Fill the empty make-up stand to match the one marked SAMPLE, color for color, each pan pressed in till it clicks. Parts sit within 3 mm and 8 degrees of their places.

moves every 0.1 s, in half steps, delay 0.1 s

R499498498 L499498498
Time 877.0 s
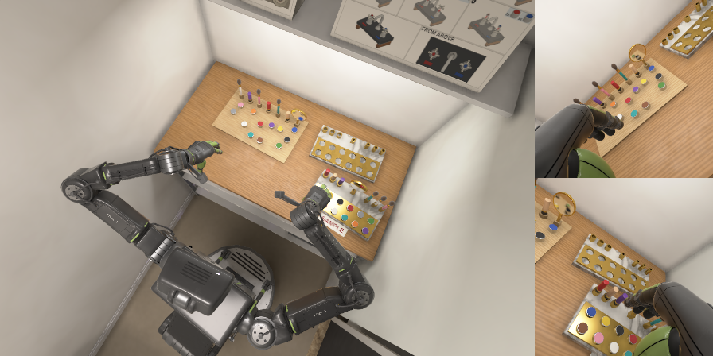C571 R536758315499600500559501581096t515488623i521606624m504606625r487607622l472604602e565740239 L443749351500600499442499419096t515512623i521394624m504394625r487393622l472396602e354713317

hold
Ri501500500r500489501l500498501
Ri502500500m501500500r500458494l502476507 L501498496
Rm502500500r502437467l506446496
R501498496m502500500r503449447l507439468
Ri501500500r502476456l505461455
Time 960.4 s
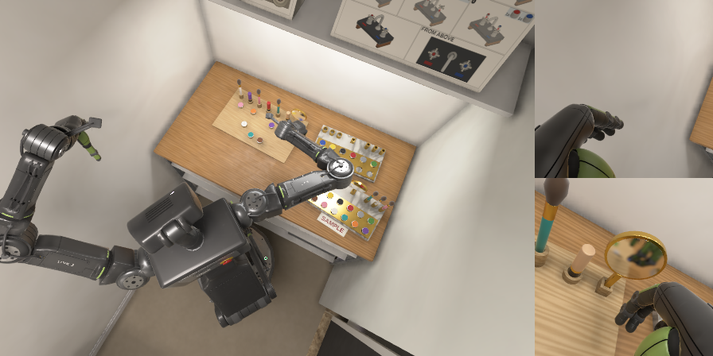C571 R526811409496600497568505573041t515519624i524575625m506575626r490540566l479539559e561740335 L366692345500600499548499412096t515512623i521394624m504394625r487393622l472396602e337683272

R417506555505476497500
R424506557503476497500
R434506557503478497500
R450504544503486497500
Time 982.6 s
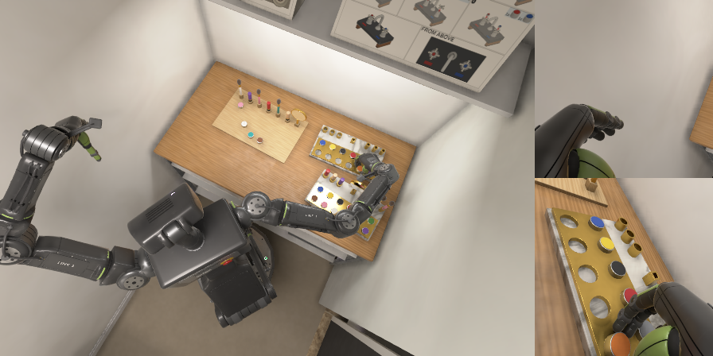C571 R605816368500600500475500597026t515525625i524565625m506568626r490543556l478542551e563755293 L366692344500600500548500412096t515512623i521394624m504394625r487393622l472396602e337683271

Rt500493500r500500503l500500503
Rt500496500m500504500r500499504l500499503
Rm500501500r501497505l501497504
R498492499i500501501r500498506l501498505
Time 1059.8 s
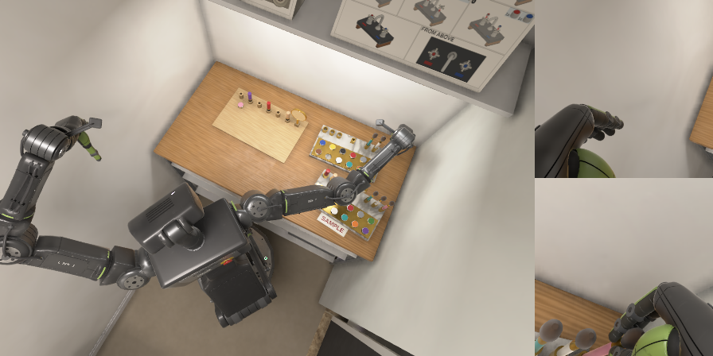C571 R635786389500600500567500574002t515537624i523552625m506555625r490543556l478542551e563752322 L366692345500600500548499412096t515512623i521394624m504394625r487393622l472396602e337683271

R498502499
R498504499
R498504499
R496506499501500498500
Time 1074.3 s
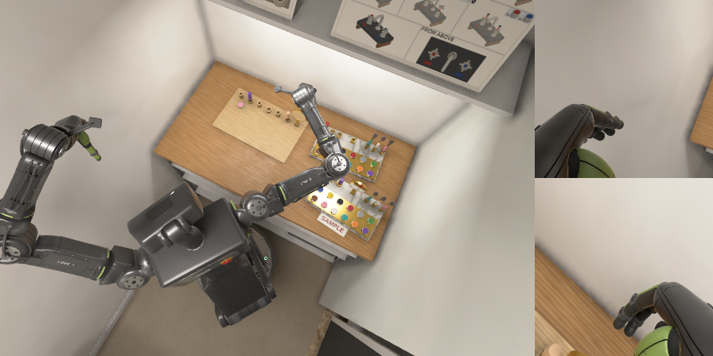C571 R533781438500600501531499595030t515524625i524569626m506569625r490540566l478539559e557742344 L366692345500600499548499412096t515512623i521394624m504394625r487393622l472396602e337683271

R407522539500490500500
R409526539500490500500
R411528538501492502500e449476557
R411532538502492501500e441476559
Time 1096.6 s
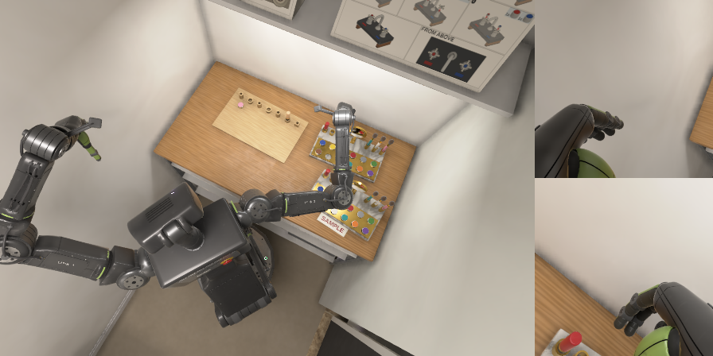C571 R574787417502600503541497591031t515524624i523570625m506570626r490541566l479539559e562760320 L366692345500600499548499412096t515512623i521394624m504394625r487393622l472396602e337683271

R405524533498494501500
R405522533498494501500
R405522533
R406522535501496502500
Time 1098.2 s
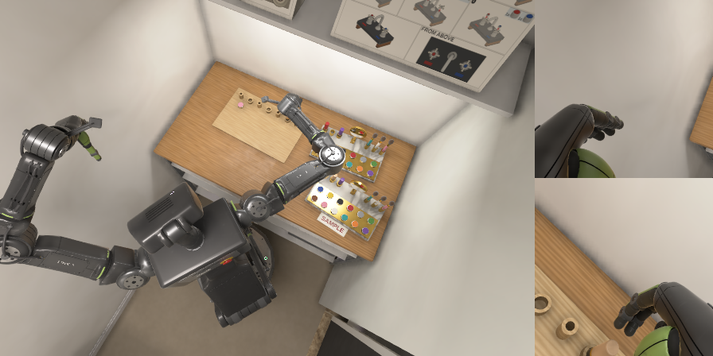C571 R523800437500600500532500595031t515524624i523570625m506570626r490541566l479539559e554741348 L366692345500600499548499412096t515512623i521394624m504394625r487393622l472396602e337683271

hold
R501496496
hold
hold
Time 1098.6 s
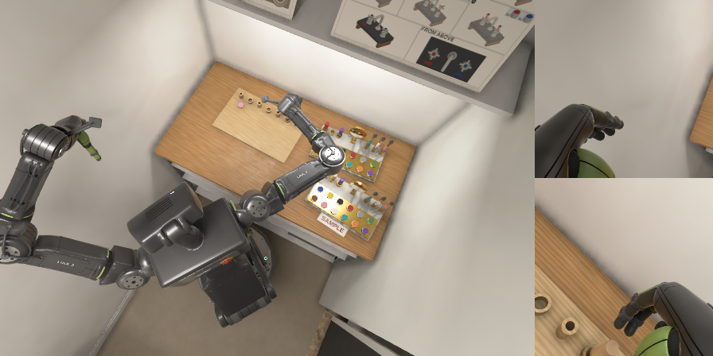C571 R523800437500600500532500595031t515524624i523570625m506570626r490541566l479539559e554741348 L366692345500600499548499412096t515512623i521394624m504394625r487393622l472396602e337683271

R499498496
R499510496
R501522496
R501528496
R501526496
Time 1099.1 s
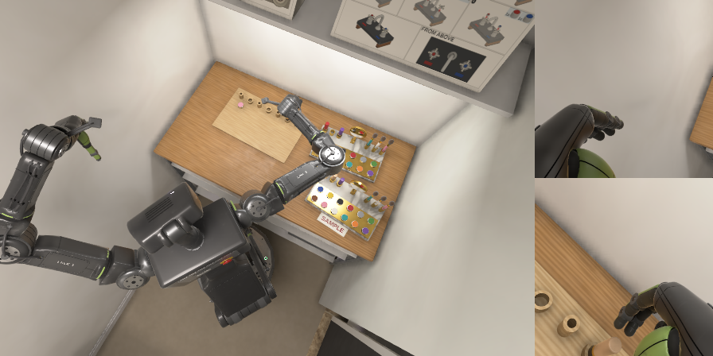C571 R523802437500600500532500595031t515524624i523570625m506570626r490541566l479539559e554741348 L366692345500600499548499412096t515512623i521394624m504394625r487393622l472396602e337683271

R499516498
hold
hold
R499496496
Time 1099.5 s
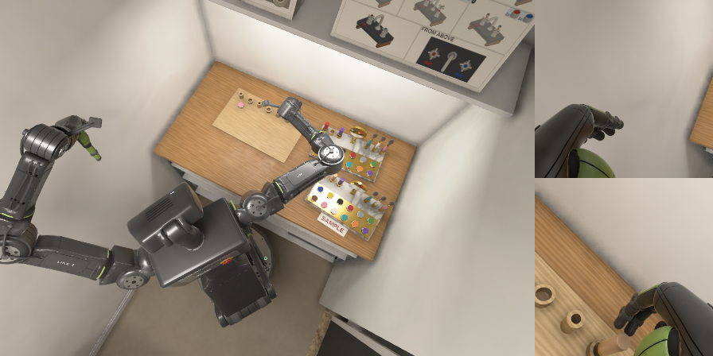C571 R523807437500600500532500595031t515524624i523570625m506570626r490541566l479539559e554741349 L366692345500600499548499412096t515512623i521394624m504394625r487393622l472396602e337683271

Rt500506500i500494500m500493500
Rt500512500i500488500m500487500
Rt500512500i500488500
Rt501506498i500498499m500497498
Rt501512496i499496498m500496497r500500498l500500498
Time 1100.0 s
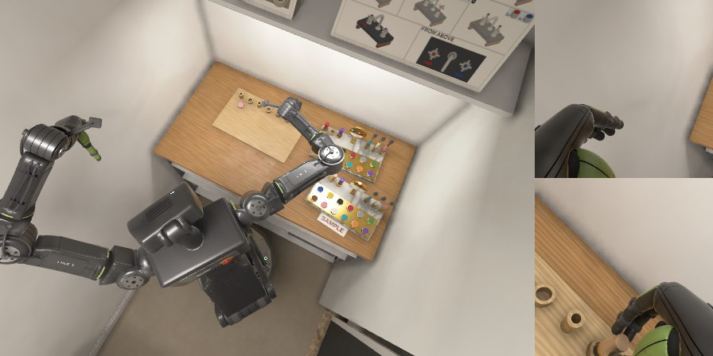C571 R523807437500600500532500595014t515532625i524560626m506560626r490541566l479539559e554741349 L366692345500600499548499412096t515512623i521394624m504394625r487393622l472396602e337683271

Rt502519493i499493497m500492496r500500497
R499494498i499491497m500491496l501500497
R499482496i498490497m500491496r500500497
R503466495t501517494m500490496r500500497l501501498
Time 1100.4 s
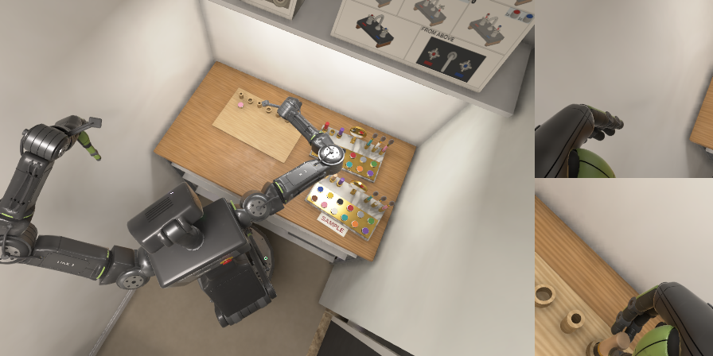C571 R523807437500600500532500595011t515535624i524561625m506560625r490541563l479539557e554741349 L366692345500600499548499412096t515512623i521394624m504394625r487393622l472396602e337683271

R520446491l500500498
R541430483500502500500m499491496r500500497l500500498
R563432473500504500500e526518456
R579440469500504500500r500501497l500501498e524522448
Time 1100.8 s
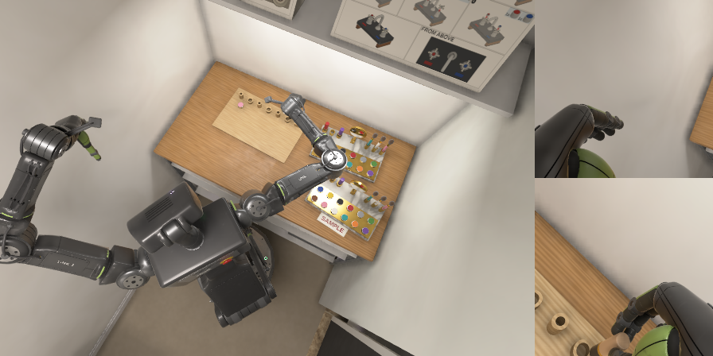C571 R527797435500600500533500594011t515534624i523560625m506560625r490541560l479540554e557743344 L366693345500600499548499412096t515512623i521394624m504394625r487393622l472396602e337683271

R588448466500506500500
R590450466500506500500
R592454465499506498500t502517494r499501498l500501498
R590454466500506500500
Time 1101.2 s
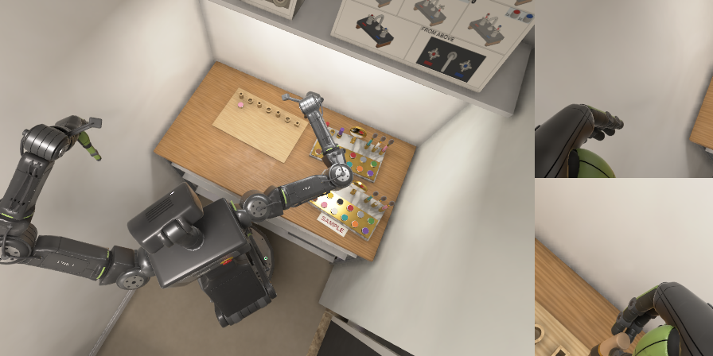C571 R546785428500600500537500593011t515535624i523560625m506560625r490541557l479541552e561748333 L366692345500600499548499412096t515512623i521394624m504394625r487393622l472396602e337683271

R592460465500506500500
R594474465500506500500
R586510467500506500500e504522470
R571546473e503524472
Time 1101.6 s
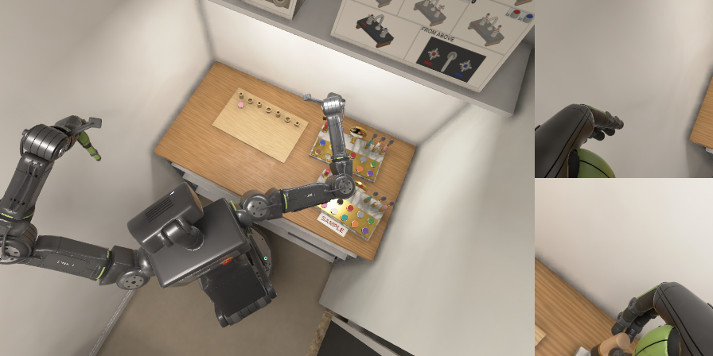C571 R566778421499600500541500591011t515535624i523560625m506560625r490542556l478542551e563752326 L366692345500600499548499412096t515512623i521394624m504394625r487393622l472396602e337683271

R545572484499502498500e501524473
R521582492
R505566497
R499540498
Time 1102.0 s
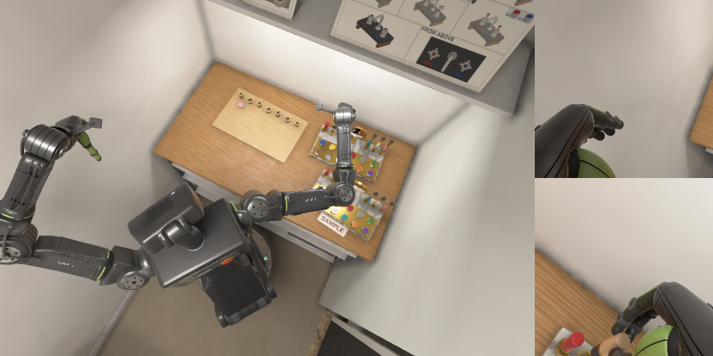C571 R577792417500600500542500591011t515535624i523560625m506560625r490542556l478542551e563757320 L366692345500600500548499412096t515512623i521394624m504394625r487393622l472396602e337683271

R498516499
hold
hold
hold
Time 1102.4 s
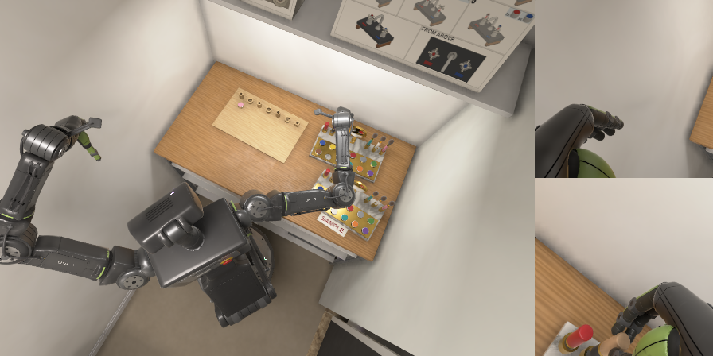C571 R577798417500600500542500591011t515535624i523560625m506560625r490542556l478542551e563757319 L366692345500600500548499412096t515512623i521394624m504394625r487393622l472396602e337683271

R497500497
R497504497
R495506497
R497504497
R497502497
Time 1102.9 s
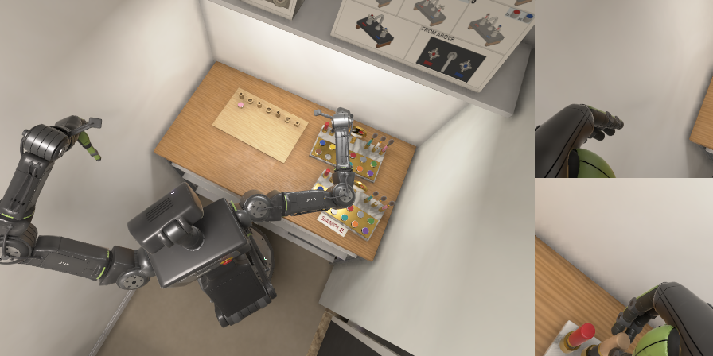C571 R577799417500600500543500591011t515535624i523560625m506560625r490542556l478542551e563757319 L366692345500600499548499412096t515512623i521394624m504394625r487393622l472396602e337683271

R498502499
R498502499
R499502498
R499502498
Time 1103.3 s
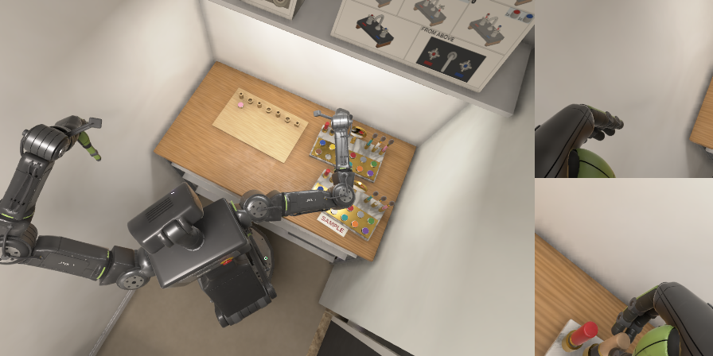C571 R577800417500600500542500591011t515535624i523560625m506560625r490542556l478542551e563757318 L366692345500600499548499412096t515512623i521394624m504394625r487393622l472396602e337683271

R499504498t501517494m500492497r500501500
R499506498501500502500
R501508498503500503500
R501508498
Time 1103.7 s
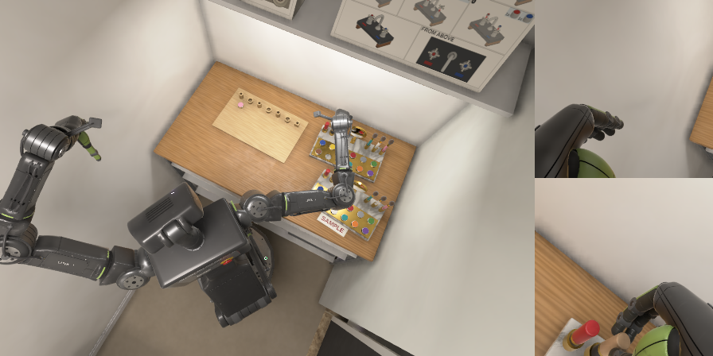C571 R577802417499600500542500591011t515535624i523560625m506560625r490543556l478542551e563758318 L366692345500600499548499412096t515512623i521394624m504394625r487393622l472396602e337683271

R499508496501500502500
R499506496501500502500
R499506498
R499506498502500501500
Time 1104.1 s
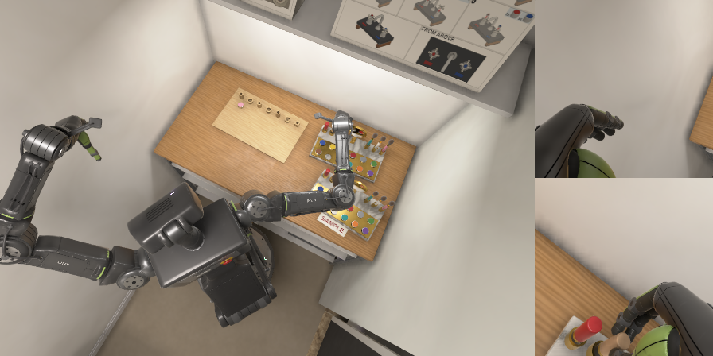C571 R577804416498600501542500591011t515535624i523560625m506560625r490543556l478542551e563758317 L366692345500600499548499412096t515512623i521394624m504394625r487393622l472396602e337683271

R498504499
hold
hold
hold
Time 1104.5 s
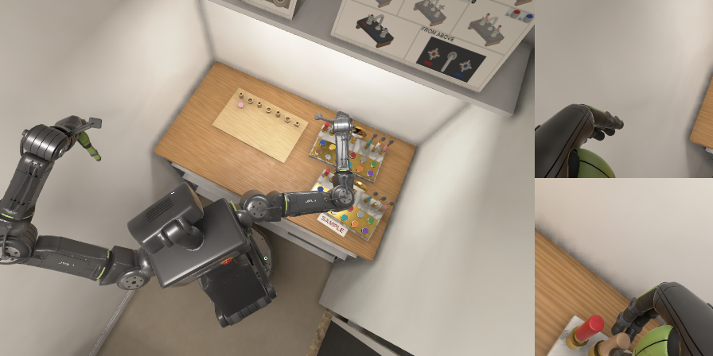C571 R577805416497600502542499591011t515535624i523560625m506560625r490543556l478542551e563759317 L366692345500600500548499412096t515512623i521394624m504394625r487393622l472396602e337683271

hold
Rt501514495i499492497m500493497
R499496498t500506498i500496499m500497499
Rt500499500i500501500m500501500
R498494499t500497500i500503500m500503500
R498484499t500496500i500505500m500505500
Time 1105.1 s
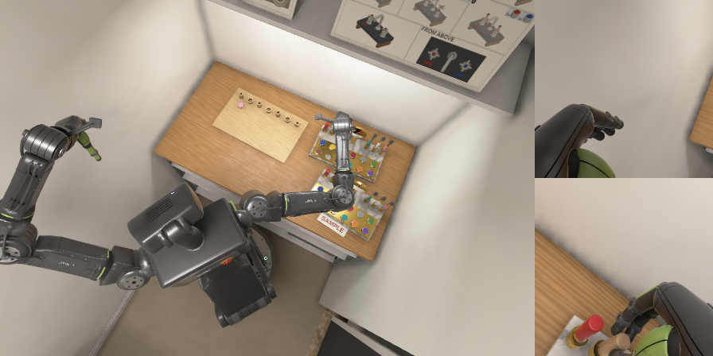C571 R577805416497600502542499591012t514533624i524561625m506560625r490543556l478542551e563759317 L366692345500600499548499412096t515512623i521394624m504394625r487393622l472396602e337683271

R494472500t500486500i500514500m500514500r500500503l500499503
R471462508500494500500i500512500r500499504e499498513
R443460517500488500500t501491500i500508500m501508500r500498507l501498506e498494523
R420464527499480498500l500499504e497490528
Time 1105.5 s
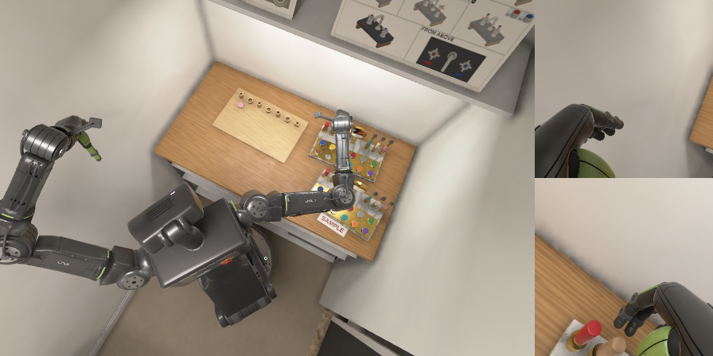C571 R575800417497600502541499591036t514522624i524573625m506572625r490542558l478541553e563758318 L366692345500600500548499412096t515512623i521394624m504394625r487393622l472396602e337683271

R407474531499474498500r500501503l500500503
R401486532499470498500r500500502l500500502
R399496531500470500500r500500502
R399504531500470500500
